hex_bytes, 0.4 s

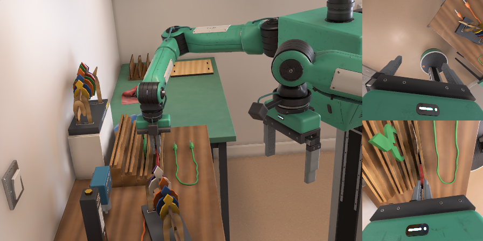R -140 746 1356, 0 100 0, 100 0 2, 5. L 180 478 780, -1 100 1, -47 -1 89, 110. Camera 852, -3 43 90, 100 7 0

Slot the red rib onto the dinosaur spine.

7F77FD74C7FE8047F1FF9800800800800800800000
